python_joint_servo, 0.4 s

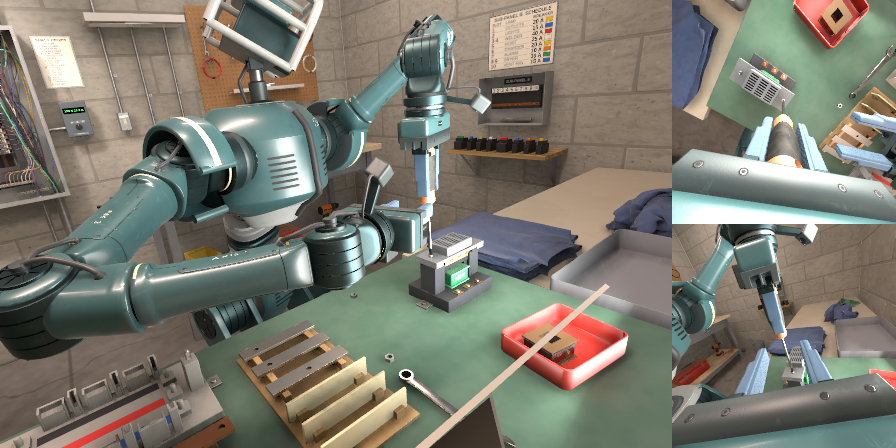R joints 61 62 -69 114 -19 43 95, 398 -74 220, -4 100 -5, 100 4 0, 44. L joints 130 17 -110 101 127 -78 76, 386 24 231, 1 0 -100, 4 -100 0, 33. Torso joints 374. Base. Camera 643 -582 401, -58 75 -33, 81 58 -10
right.servo_j([1.072, 1.089, -1.197, 1.989, -0.337, 0.757, 1.663])
right.gripper.move(0.044)
left.servo_j([2.276, 0.299, -1.927, 1.771, 2.209, -1.361, 1.318])
left.gripper.move(0.033)
torso.move(0.374)
base.move(0.000, 0.000, 0.000)

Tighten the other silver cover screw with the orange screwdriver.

right.servo_j([1.074, 1.088, -1.197, 1.988, -0.337, 0.758, 1.666])
left.servo_j([2.140, 0.346, -1.783, 1.781, 2.096, -1.460, 0.446])
left.gripper.move(0.000)
torso.move(0.373)
